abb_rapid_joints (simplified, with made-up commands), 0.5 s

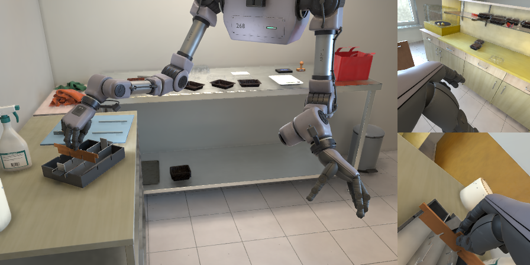R joints 24 12 77 11 -54 -20, 645 -383 102, 19 -22 -96, 96 23 14, 0, tips 14 41 124, 21 54 125, 5 53 125, -12 42 56, -28 39 51. L joints 2 7 95 -35 -69 118, 513 422 104, 64 2 -77, 12 -99 7, 96, tips 15 12 123, 26 -105 124, 5 -106 125, -16 -106 122, -40 -102 103. Torso joints 665. Base. Camera 1241 494 595, -76 -49 -42, -54 84 0
T_ROB_R: MoveAbsJ [24.1,11.9,76.6,10.6,-53.7,-20.1], v10, fine, tool0;
T_ROB_R: g_MoveTo 0.0;
T_ROB_R: Set_thumb [14.4,41.3,124.1];
T_ROB_R: Set_index [21.0,53.7,125.4];
T_ROB_R: Set_middle [5.0,53.4,125.1];
T_ROB_R: Set_ring [-11.7,42.2,55.6];
T_ROB_R: Set_little [-27.6,39.5,51.0];
T_ROB_L: MoveAbsJ [2.2,6.9,94.8,-34.6,-69.4,117.8], v10, fine, tool0;
T_ROB_L: g_MoveTo 96.0;
T_ROB_L: Set_thumb [15.0,12.0,123.1];
T_ROB_L: Set_index [25.9,-105.4,124.4];
T_ROB_L: Set_middle [5.0,-106.2,125.3];
T_ROB_L: Set_ring [-16.1,-106.4,121.7];
T_ROB_L: Set_little [-39.7,-102.0,103.2];
Set_torso [665.1];
Set_base [0.0,0.0,0.0];

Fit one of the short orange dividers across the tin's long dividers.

T_ROB_R: MoveAbsJ [24.7,12.5,74.4,13.3,-53.2,-18.9], v30, fine, tool0;
T_ROB_R: Set_thumb [18.4,62.3,116.1];
T_ROB_R: Set_index [20.0,42.1,120.3];
T_ROB_R: Set_middle [5.0,44.4,121.1];
T_ROB_R: Set_ring [-11.7,43.2,55.6];
T_ROB_R: Set_little [-27.6,40.5,51.0];
Set_base [-0.1,0.0,0.0];
